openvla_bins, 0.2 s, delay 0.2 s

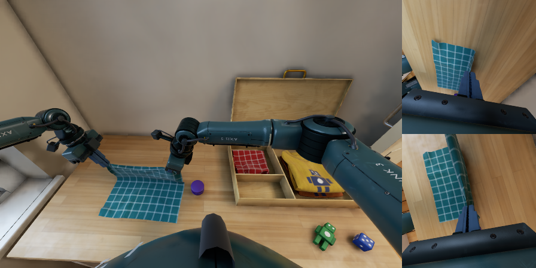R -109 126 546, -36 63 68, 11 -70 71, 2. L -362 109 561, 31 72 62, 7 -67 74, 2. Base. Head 4 42. Camera 1323, 0 -74 -67

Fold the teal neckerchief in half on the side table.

127 140 126 128 128 128 12 127 140 126 128 128 128 12 128 128 128 128 128
